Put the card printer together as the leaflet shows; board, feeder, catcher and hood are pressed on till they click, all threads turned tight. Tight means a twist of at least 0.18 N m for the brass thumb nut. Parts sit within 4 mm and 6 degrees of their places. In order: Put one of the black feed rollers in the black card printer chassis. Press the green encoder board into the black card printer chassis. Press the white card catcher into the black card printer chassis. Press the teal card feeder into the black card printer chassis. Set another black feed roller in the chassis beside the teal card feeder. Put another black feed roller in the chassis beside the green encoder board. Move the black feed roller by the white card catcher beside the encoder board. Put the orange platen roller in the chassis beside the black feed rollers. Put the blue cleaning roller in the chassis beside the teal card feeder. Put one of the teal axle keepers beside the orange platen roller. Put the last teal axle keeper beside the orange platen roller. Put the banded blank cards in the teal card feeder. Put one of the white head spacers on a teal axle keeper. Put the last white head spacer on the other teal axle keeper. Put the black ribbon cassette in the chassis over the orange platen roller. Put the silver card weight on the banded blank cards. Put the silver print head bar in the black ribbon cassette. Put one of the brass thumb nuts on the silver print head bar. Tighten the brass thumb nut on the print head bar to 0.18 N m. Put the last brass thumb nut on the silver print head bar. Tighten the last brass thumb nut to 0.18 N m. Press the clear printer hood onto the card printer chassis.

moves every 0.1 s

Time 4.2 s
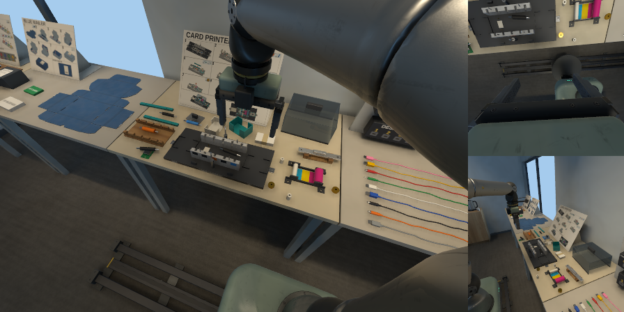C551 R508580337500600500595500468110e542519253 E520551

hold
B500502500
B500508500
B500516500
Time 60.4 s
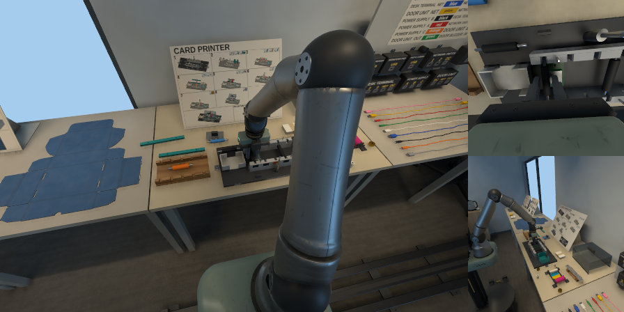C551 R518658380500600500598500522025e535535318 E489550

R497482501500495500500
R492481504500485500500
R487486507500476500500
R484493509500468500500
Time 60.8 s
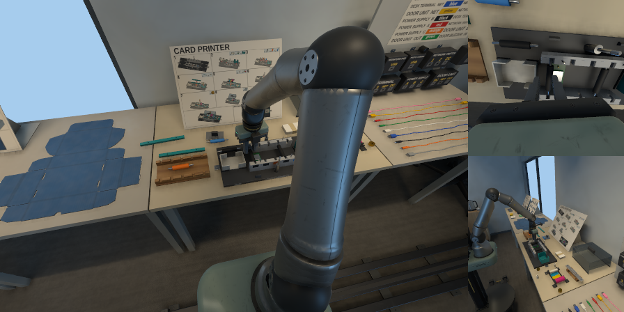C551 R515650382500600501591500542025e536533316 E489550

R481498510499464500504
R481499511499463500500e506509514
R481499511500463500500e507509513
R481499511501463500500
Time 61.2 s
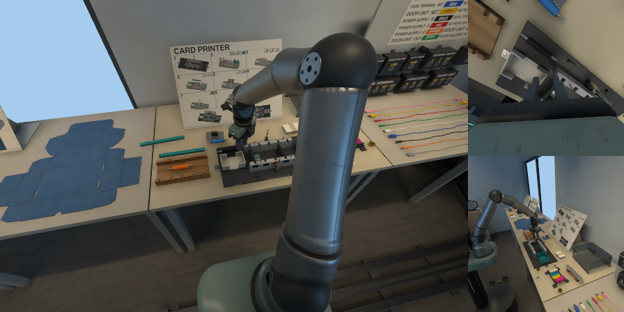C551 R506650386500600500554500584029e538537321 E489550

R480499510500463500500
R481499510500463500500
R483502510500465500500
R485505508500468500500
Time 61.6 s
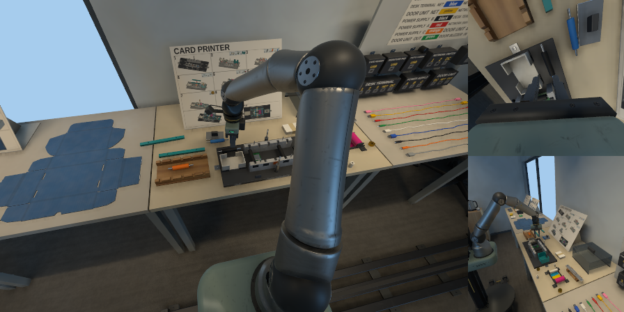C551 R498650391500600500501500600029e539542327 E489550

R489510506500476501500
R494514504500489501500
R497513502
hold
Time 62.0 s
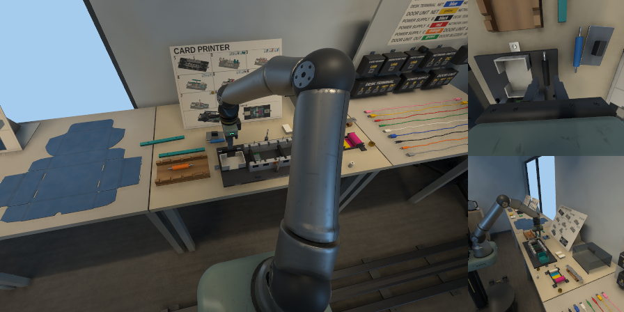C551 R495655393500600499478501598029e539546332 E489550

hold
R500500500
hold
R500502500
R500506500
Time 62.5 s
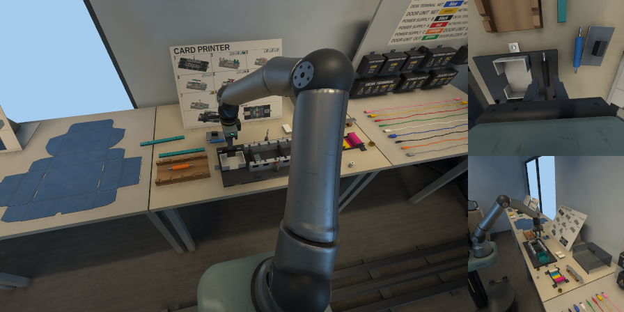C551 R494655393500600499479501598029e539546332 E489550

R500512500501500500500
R500517500
R500517500
R500513500
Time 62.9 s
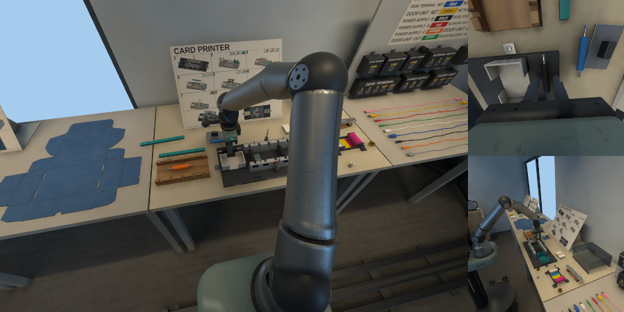C551 R494662393500600500479500598029e538549334 E489550

R500508500
hold
R500500501500500500472
hold
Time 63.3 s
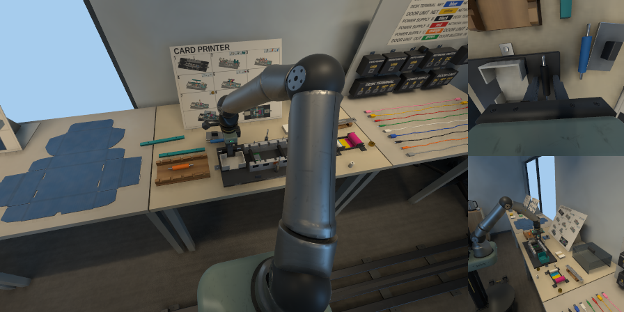C551 R494664393500600500479500598029e538550335 E489550

R500500500
hold
R500496500
R500488500
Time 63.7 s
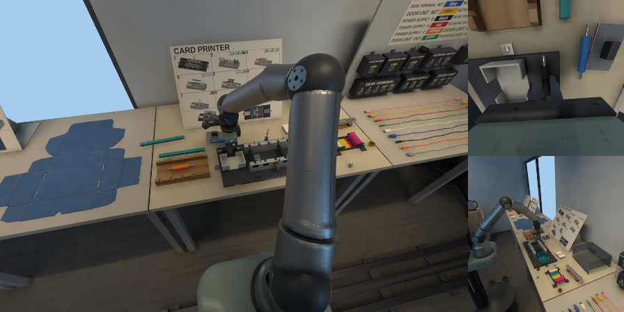C551 R494662393500600500479500598015e538550335 E489550

R503477499
R508466497
R513465495500507500500
R516474494500520500500
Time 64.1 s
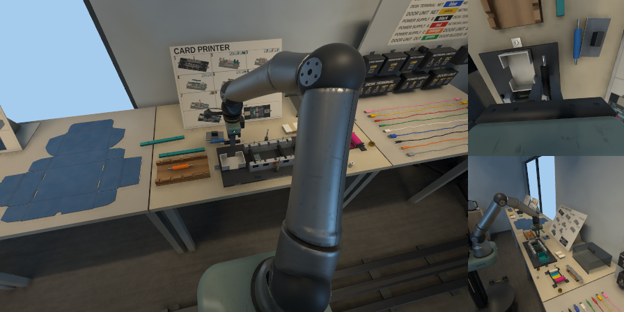C551 R498650392500600501483499599015e540543328 E489550

R517484495499529500500
R520490494499534500500
R523493493500537500500
R525495492500537500500
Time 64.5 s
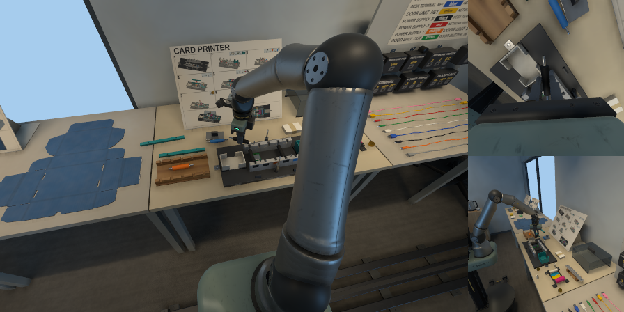C551 R507645389500600501533500594015e540537320 E489550

R527497491500536500500e503491487
R528498491499537500500
R527499491499537500500
R525500492500537499500
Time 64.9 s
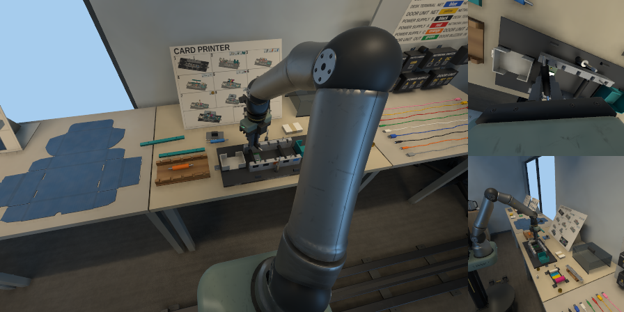C551 R519644385500600500579500561015e541533315 E489550

R524503493500533499500
R520509493500528500500
R515514496500519500500
R508516497500508500500
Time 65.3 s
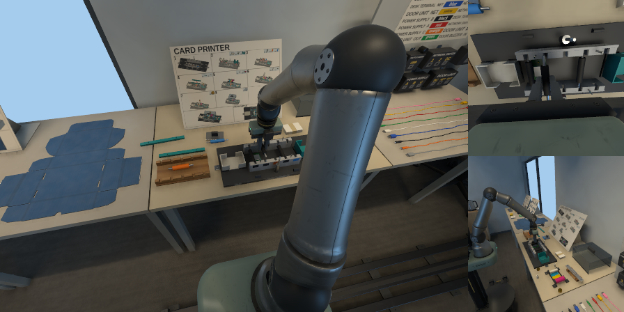C551 R528648383500600500597500523015e540532313 E489550

R503514499
hold
hold
hold
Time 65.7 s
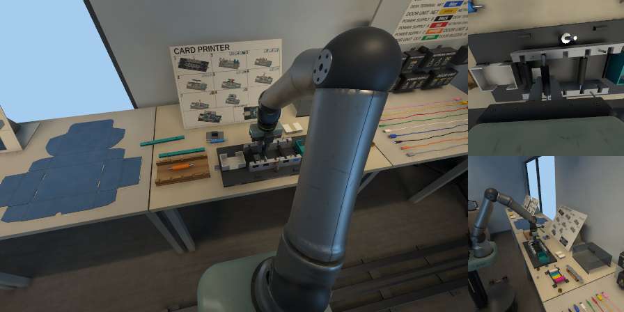C551 R528651382500600500598500521015e541533315 E489550

R500504500
R499508500
R499509501
R500507501
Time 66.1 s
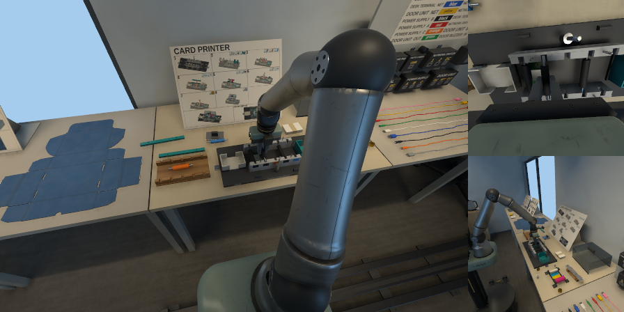C551 R528654382500600500598500521015e541534317 E489550

R500508500
R500509499
R500508500
R500507501
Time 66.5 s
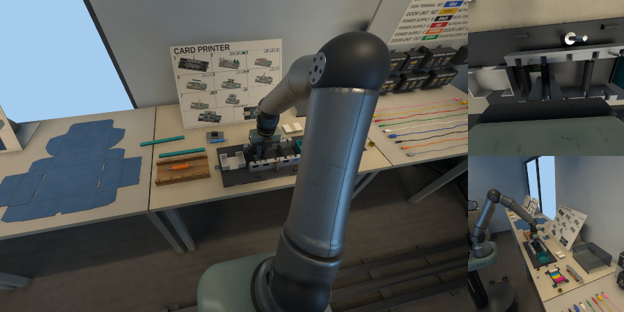C551 R528658382500600500598500521015e541536319 E489550

hold
R500501500500501500500
hold
hold
R500500500500500500510
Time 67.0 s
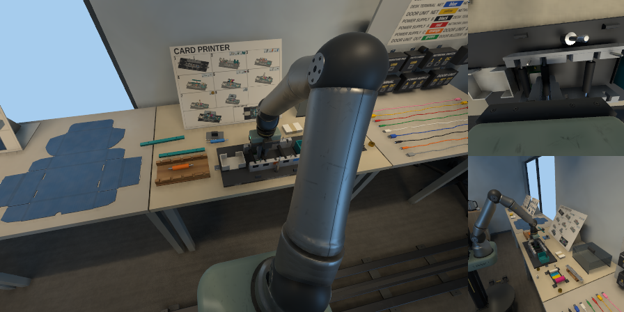C551 R528659382500600500598500521015e541536319 E489550

hold
hold
hold
R500499500
R500492500
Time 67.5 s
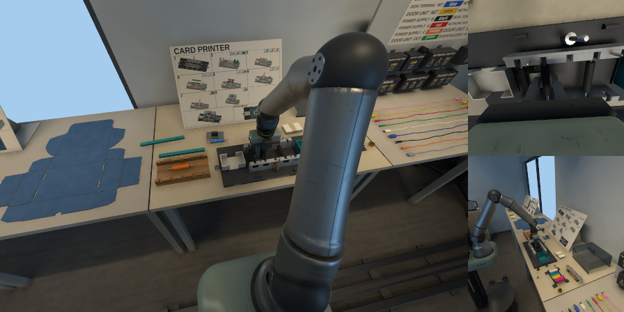C551 R528659382500600500598500521025e541536319 E489550

R497483499500498500500
R483479497500490500500
R466480496500481500500
R450490495500473500500
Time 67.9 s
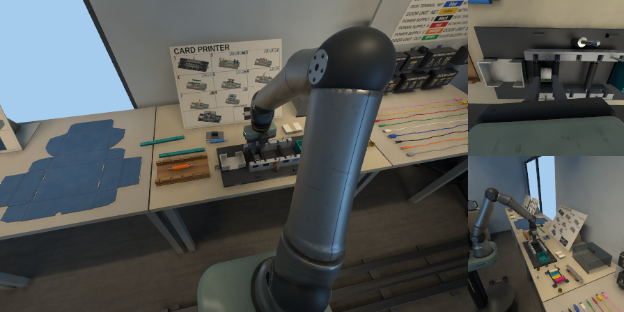C551 R521650381500600500593500536025e538533315 E489550

R441501492500468500504
R436507492500465500500e486508512
R436507492500464500500
R436506492500464500500
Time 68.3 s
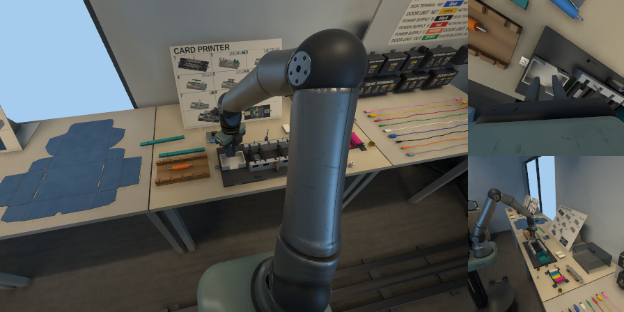C551 R493652377500600500563500578025e531535319 E489550

R435506491500464500500
R436506491500465501500
R437506492500465501500
R439506492500466500500
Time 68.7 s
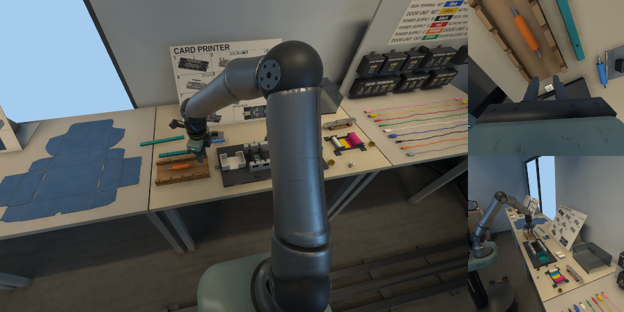C551 R468654374500600500519500598029e521542327 E489550

R445506493500470500500
R459504495500478500500
R475502497500486501500
R489501499500493501500
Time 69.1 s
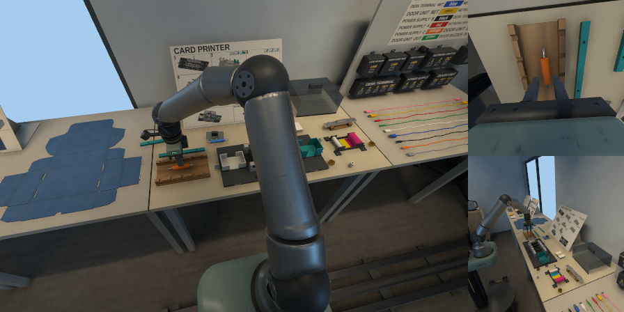C551 R446656371500600500477500597029e512549332 E489550

hold
hold
R500500500
hold
R500504500500501500500
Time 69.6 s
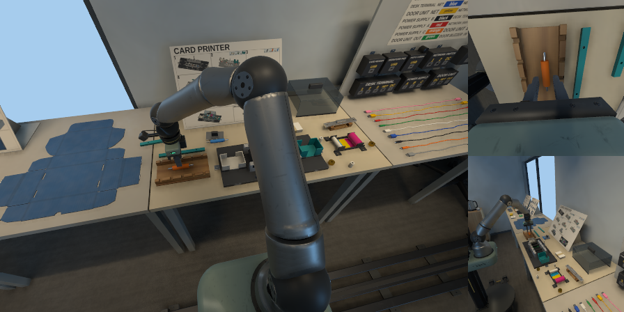C551 R445656371499600500475500597029e512550332 E489550

R500510500
R500515500
R500518500501501500500
R500517500
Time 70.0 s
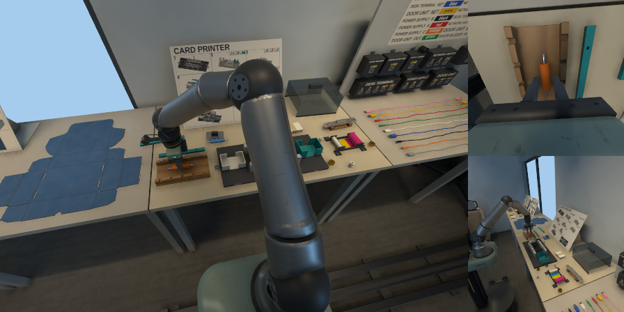C551 R445662371499600500477500597029e510552334 E489550

R500512500
R500505501
R500502500500500500471
R500500500
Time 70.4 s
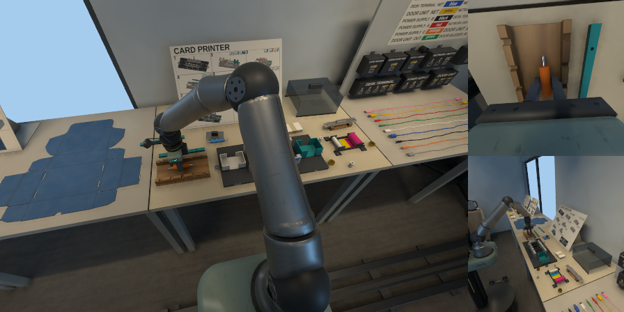C551 R445666371499600501477499597024e509553335 E489550

hold
hold
R500499500
R500492500e504498500
R502484500500501500500
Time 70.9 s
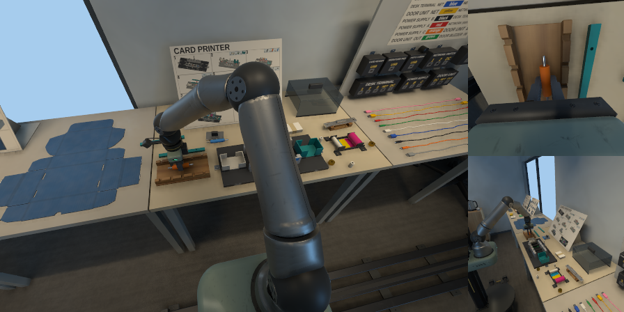C551 R445664371500600500477499597018e510553335 E489550

R511475501500505500500
R522470503499511500500
R539476505499519500500
R553486507500526499500
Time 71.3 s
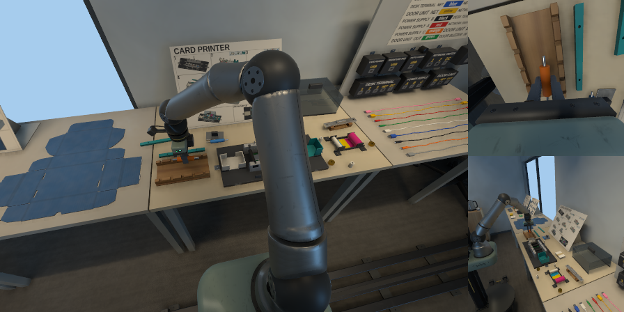C551 R455653372499600500494500600018e518545329 E489550

R560491508500529499500
R560492508500529500500
R560491508500529500500
R561491508500529500500
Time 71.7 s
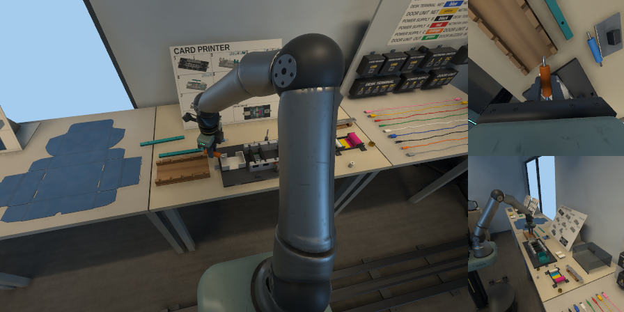C551 R479650376500600501533499594018e529536320 E489550

R560492508499529500500
R560491508499529500500
R560491508500529499500
R560491508500529499500
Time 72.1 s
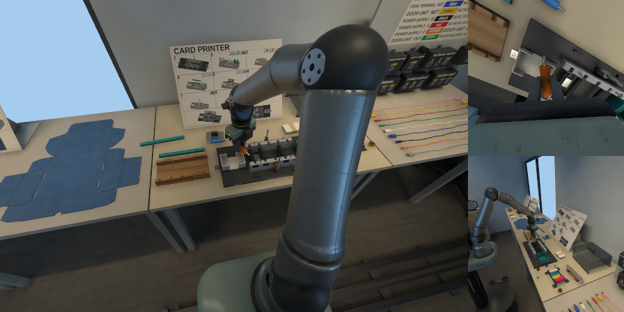C551 R509645380500600500575500566018e537532313 E489550

R560492508500529500500e518497491
R558494508500529500500e518499494
R548505506500524500500
R536516504500518499500
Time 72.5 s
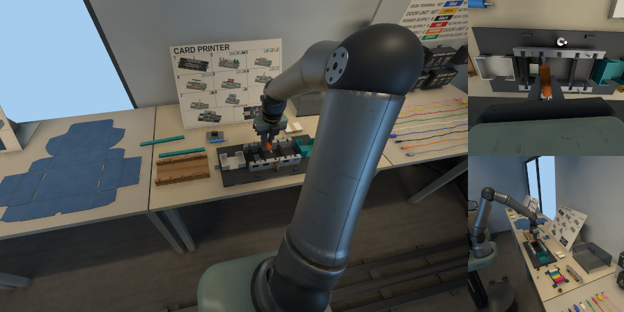C551 R531643383500600500595500533018e544531311 E489550

R520520503500510499500
R507517501
R501510500
hold
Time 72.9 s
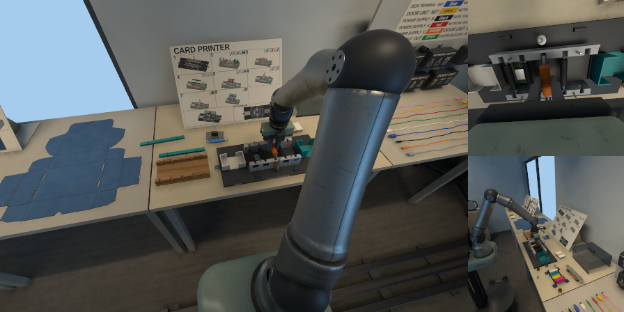C551 R539651384500600500598500521018e545534315 E489550

hold
hold
R499504501
R499508501
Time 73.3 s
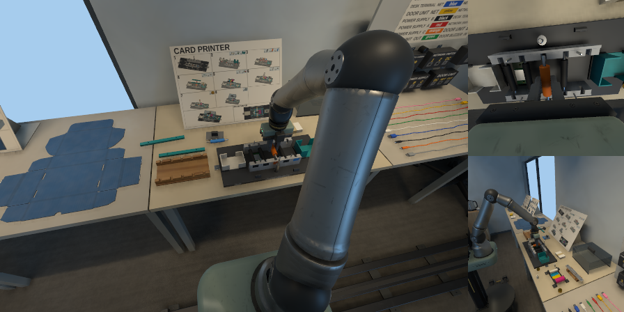C551 R539652384500600500598500521018e545534316 E489550

R499509501
R500508500
R500508500
R500508500
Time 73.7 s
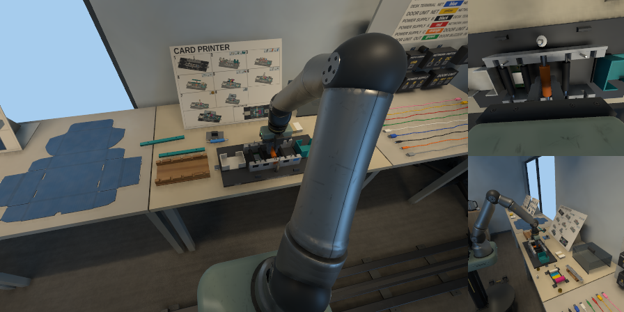C551 R539656385500600500598500521018e546536318 E489550

R500508500
R500508500
hold
R500501500
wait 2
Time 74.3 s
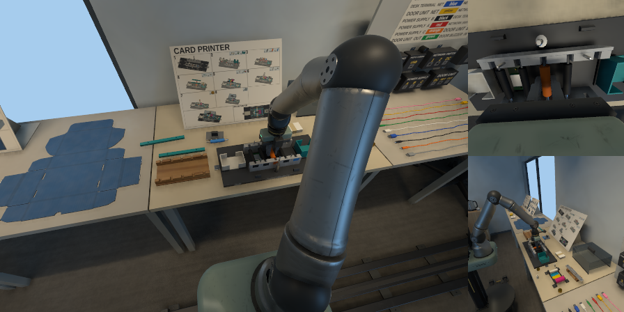C551 R539659384500600500598500521018e546537320 E489550

R500500500500500501510
hold
hold
hold
